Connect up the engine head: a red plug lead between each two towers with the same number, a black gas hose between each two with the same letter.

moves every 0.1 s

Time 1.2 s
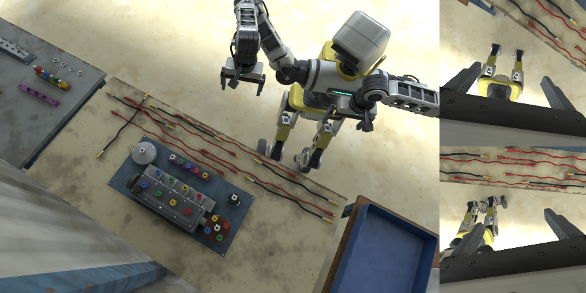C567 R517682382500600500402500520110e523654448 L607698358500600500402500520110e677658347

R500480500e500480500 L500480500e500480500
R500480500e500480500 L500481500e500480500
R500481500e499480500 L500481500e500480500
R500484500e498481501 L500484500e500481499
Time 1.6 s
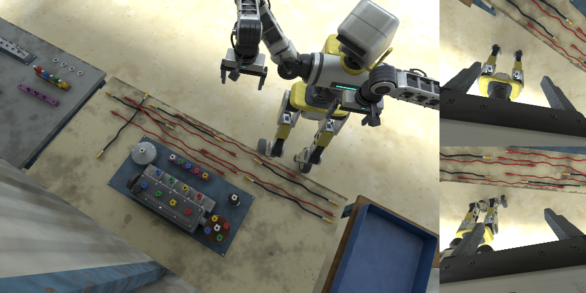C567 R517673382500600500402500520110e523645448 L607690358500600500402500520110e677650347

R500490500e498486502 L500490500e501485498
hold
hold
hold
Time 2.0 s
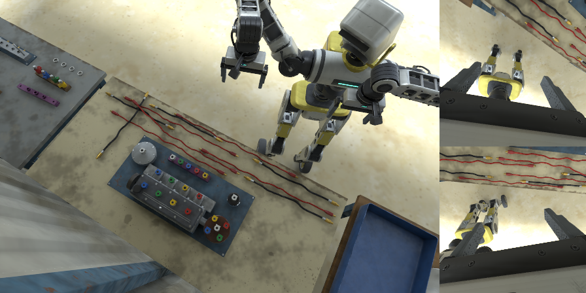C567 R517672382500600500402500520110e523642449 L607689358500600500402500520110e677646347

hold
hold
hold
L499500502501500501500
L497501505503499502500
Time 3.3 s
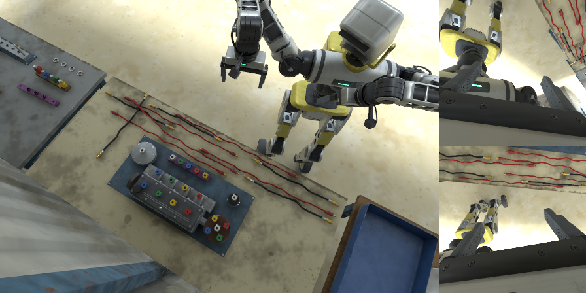C567 R517671382500600500402500520110e523642449 L597688373475589538403476492110e683648345

L478482519527481510500e513506497
L477476515530478510500e515507497
L476472508533476510500e515508496
L475468498535473508500e516508496
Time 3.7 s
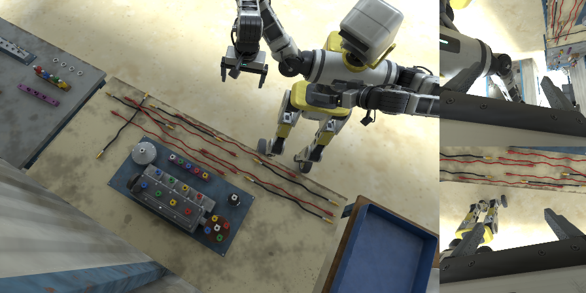C567 R517671382500600500402500520110e523642449 L586676379443556560420477445110e688651344

L475467486537470507500e516508497
L476468474538468505500e516509498
L479472461540467504500e516509498
L484479449542465502500e517510499
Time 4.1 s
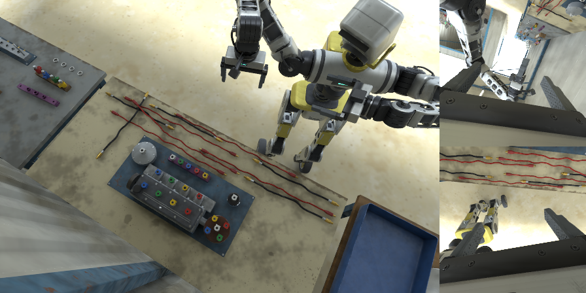C567 R517671382500600500402500520110e523642449 L576663366413519546457518411110e695654343

L490489438542463500500e517510499
L498501430543463498500e517510499
L507515426543462496500
L516529427543462494500
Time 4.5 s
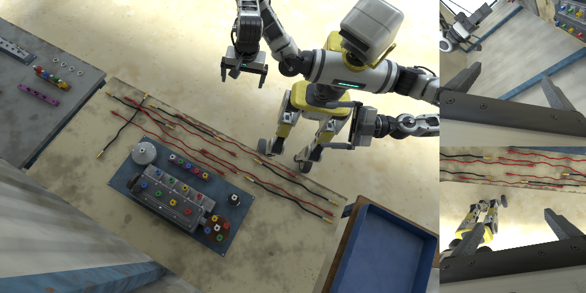C567 R517671382500600500402500520110e523642449 L577666336400508498507573432110e703658343

L526542432542462493500e516511502
L535554439541463491500e516511502
L543563450540464488500e515510502
L550568464538465487500e514509503
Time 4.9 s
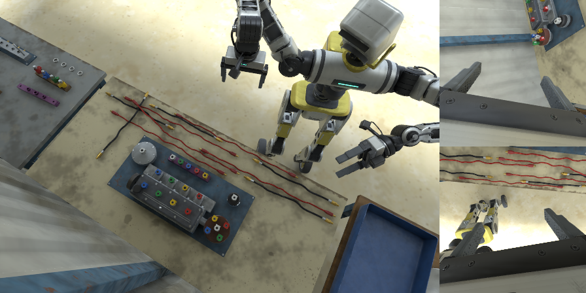C567 R517671382500600500402500520110e523642449 L594691311416536459540592500110e710663344

L555571479536467486500e513510503
L557568493535469485500e512509503
L558564505533472483500
L557558516530474483500
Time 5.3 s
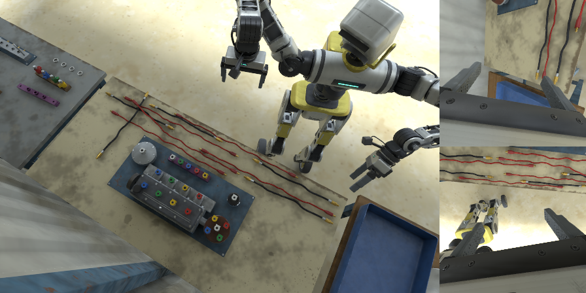C567 R517671382500600500402500520110e523642449 L619720310450575457544566562110e716667345

L554549523527477483500
L550541528525480483500
L546533531523483484500
L540525531520486486500e508508502
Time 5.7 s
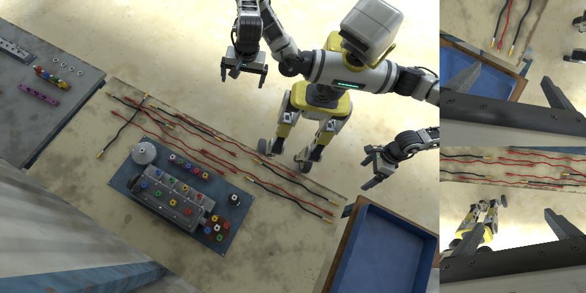C567 R517671382500600500402500520110e523642449 L640737323480595478532528591110e720670347

L535519529517488487500
L529513526514491489500
L522509521511493491500
L516506516509495493500
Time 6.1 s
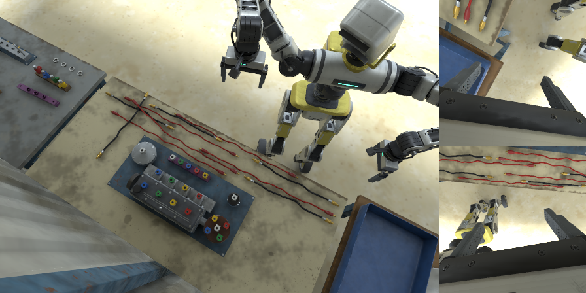C567 R517671382500600500402500520110e523642449 L651742333496600496522505597110e723672348

L511504511506497495500
L506501505503499497500
L502500502
L500500500500500500500
hold
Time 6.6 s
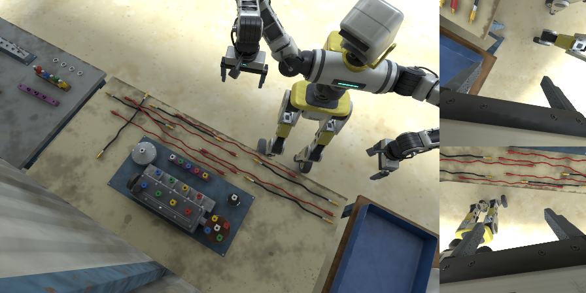C567 R517671382500600500402500520110e523642449 L654743336500600500520500598110e723672348

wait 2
R499501501
R497504503500500499500
R494508506500500498500
R491511508499499497500
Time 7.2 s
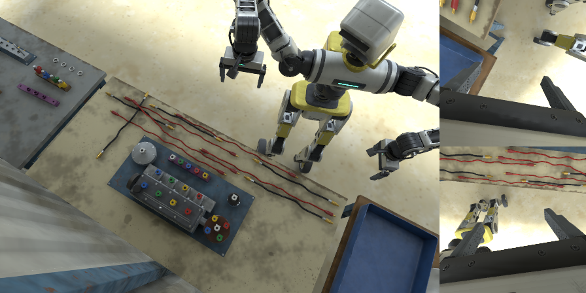C567 R516673383501600500402501520110e521644450 L654743335500600500520500598110e723672348

R490515510499499496500e492514510
R489519511500498496500e492516512
R489523512500497495500e489520512
R490528511500496494500
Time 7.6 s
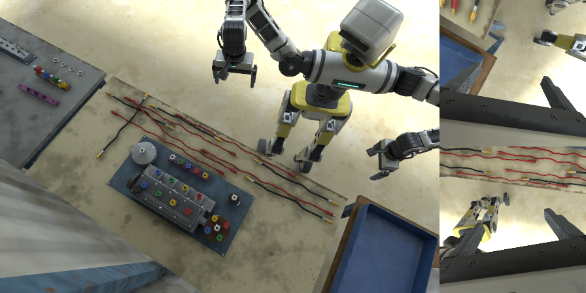C567 R511681388508600499402508517110e517651455 L654743335500600500520500598110e723673348

R492532510500495494500
R496536508499493493500
R500539505499490492500e483534506 L500500500
R505540501500487492500e481536500
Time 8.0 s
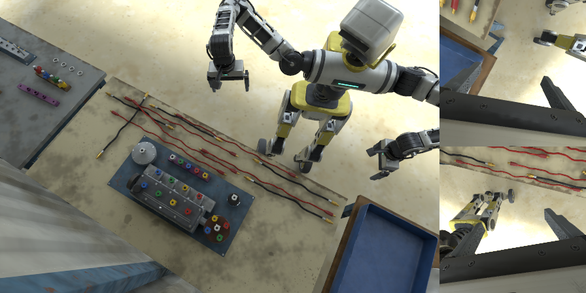C567 R509697391519598499402519506110e510665459 L654743336500600500520500598110e723673348

R510541496500485493500e481537496
R515542491499483493500e481538491
R520541484498481493500e479541480
R525538477498480494500e479539470
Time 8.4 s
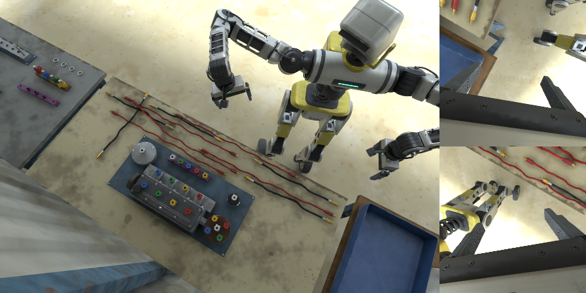C567 R516715387530595504406530481110e501682454 L654743336500600500520500598110e723672348

R530534471498480494500e481533462
R533530468499481495500e483527456
R535525468499481498500
R537522470499481500500e492517449 Le500500500
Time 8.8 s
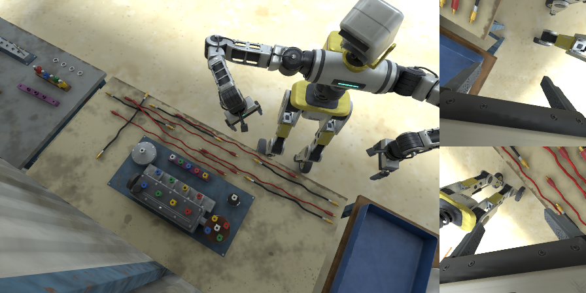C567 R528727376534594511417535457110e494694435 L654743335500600500520500598110e723672348

R539519473498480502500e496511448
R538514476498480504500e500503447
R537513480499480506500e504498448
R534511483498480508500e509492450 Le500500500
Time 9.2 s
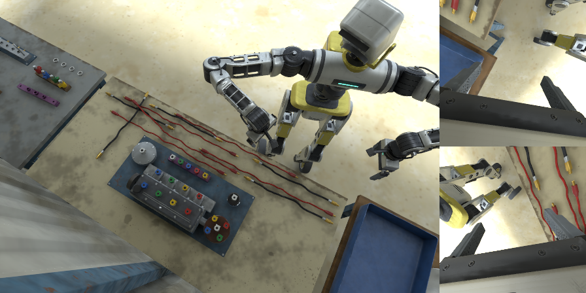C567 R544735364525595519432531433110e495697412 L654743335500600500520500598110e723672348

R531510486497481510500e512487454
R526509489497482511500e514484458
R522508491497483511500e516482462
R517507492497484511500e518481466
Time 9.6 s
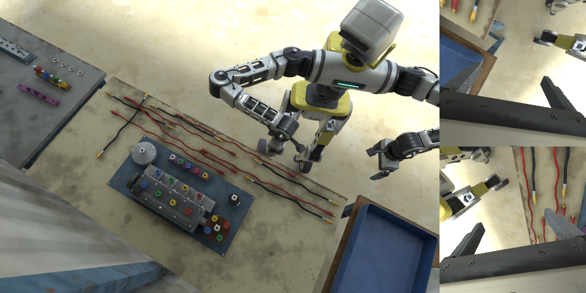C567 R557739359504598519450519415110e501690393 L654743335500600500520500598110e723672348

R513506494497485512500e519480470
R509504495497487512500e519478475
R506503495498489511500e517479480
R504503495498491510500e516483483
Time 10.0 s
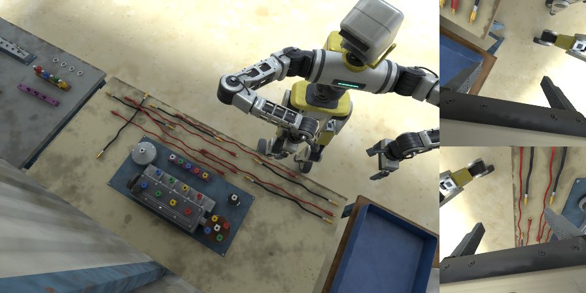C567 R562741356483598514467508406110e509681381 L654743335500600500520500598110e723672348

R502502496498492509500e514484487
R501501497498493507500e513486490
R500501498498495506500
R500501498499497504500e507493495
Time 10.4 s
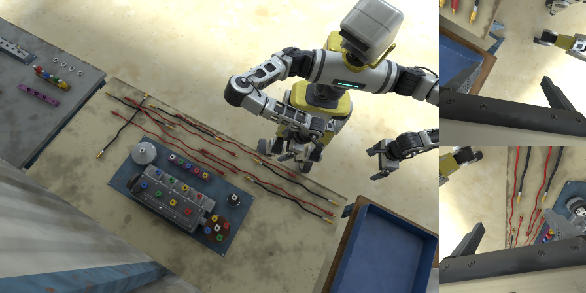C567 R563742354468594508479501402110e515675376 L654743335500600500520500598110e723672348

hold
hold
R500500500500500500500
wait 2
B500500498
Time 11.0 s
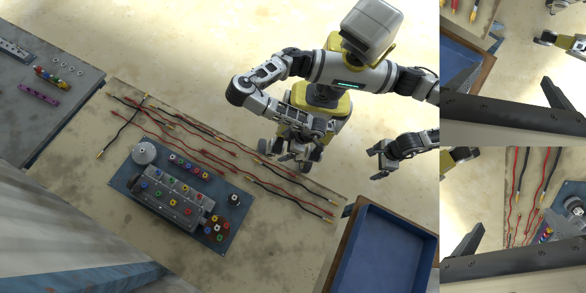C567 R563742354467594507480500402110e516674376 L654743335500600500520500598110e723672348

B500500494
B500500487
B500500479
R499500501 L499500500 B500500471
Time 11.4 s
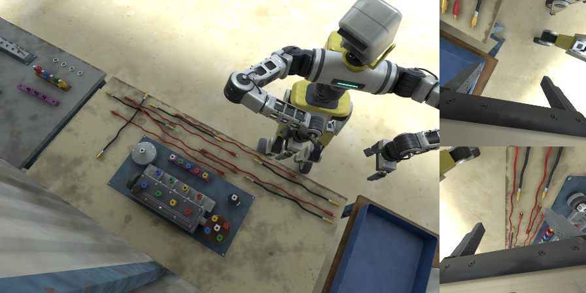C567 R561742356467594508476500403110e514674380 L650743334500600500524500597110e720672345

B500500464
B500500458
B500500452
B500500447
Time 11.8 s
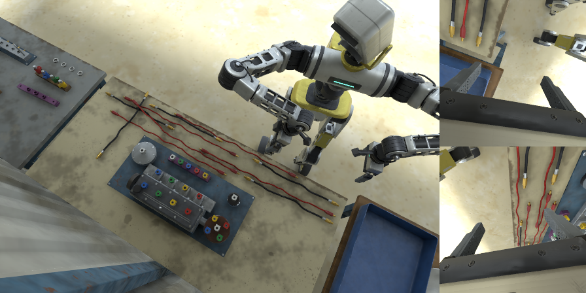C567 R552742365468594512464500407110e509674394 L639743332500600500536500593110e709672333

B500500441
B500500436
L499500500 B500500431
B500500427
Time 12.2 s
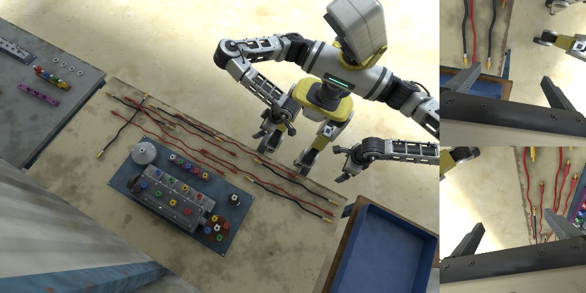C567 R543742378471594517449500414110e505674417 L623743331500600500551500586110e690672319

B500500424
R500500501 B500500421
B500500419
B500500418
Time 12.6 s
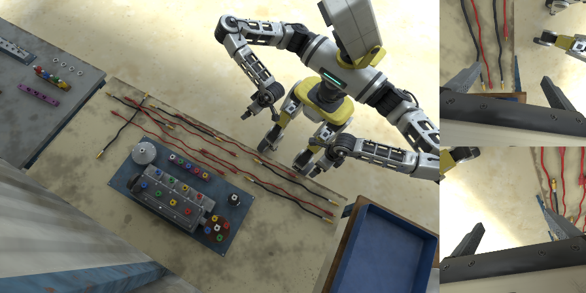C567 R534742401476594525428500430110e507674446 L598743335500600500572500570110e662672307

B500500417
B500500416
B500500416
B500500417
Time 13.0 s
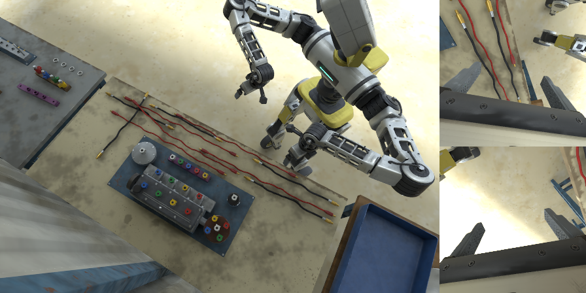C567 R531742425483594530413500451110e516674475 L576743345500600500587500549110e631672301

B500500419
R500500500 B500500422
B500500425
B500500428
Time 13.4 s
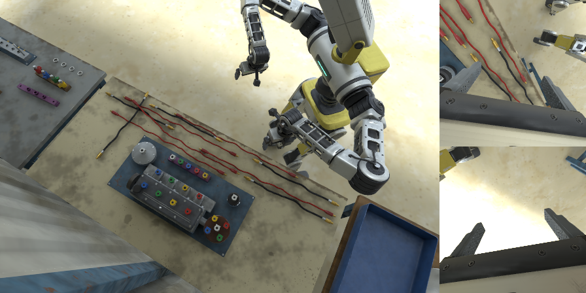C567 R533742448491594533404500473110e531674500 L558743359500600500596500527110e601672303

B500500432
B500500436
B500500441
B500500447
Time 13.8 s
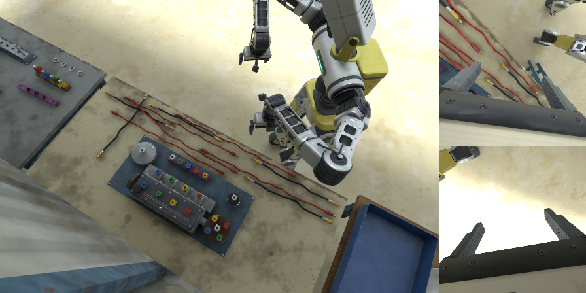C567 R539742466498594534400500492110e547674517 L546743374500600500600500508110e578672310

B500500453
B500500459
R499500499 L500500499 B500500466
B500500473
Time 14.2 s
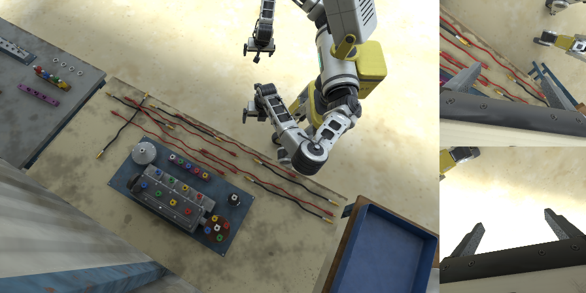C567 R545742476502594534400500505110e559674526 L540743384500600500600500495110e564672317

B500500480
B500500487
L501500499 B500500494
hold
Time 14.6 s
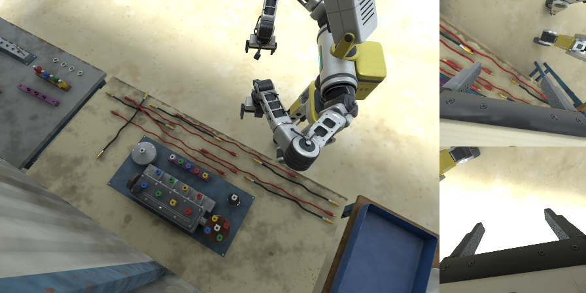C567 R547742480503594534400500509110e564674529 L539743387500600500600500491110e559672320

hold
hold
R500500500
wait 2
B501500500
B507500500
